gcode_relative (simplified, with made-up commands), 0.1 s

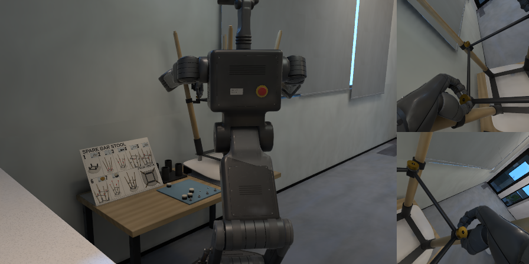R 655 -198 1046, 0 -3 -100, 87 -50 1, 18, tips 2 33 122, 25 62 124, 8 69 126, -10 40 61, -21 40 55. L 686 145 1047, 0 4 -100, -91 41 2, 17, tips 24 -33 123, 23 -66 125, 5 -65 124, -10 -40 60, -21 -39 54. Base. Camera -1428 279 1266, 98 -6 -21, -6 -100 0

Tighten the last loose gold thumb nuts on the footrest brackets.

T1 G91 G1 X0.5 Y0.8 Z-0.1 A0.1 B-0.2 C-1.5 S4.0
T1 M100 (thumb) -7.7 -9.1 2.8
T1 M100 (index) 1.0 2.2 0.2
T1 M100 (middle) 1.1 6.3 1.8
T2 G91 G1 X0.3 Y0.8 Z-0.3 A-0.2 B-0.1 C-1.6 S1.2
T2 M100 (thumb) 1.7 13.5 6.0
T2 M100 (index) 1.2 -7.8 2.5
T2 M100 (middle) -0.3 -6.7 2.9
T2 M100 (ring) 0.1 -0.4 1.8
T2 M100 (little) -0.2 0.0 0.9
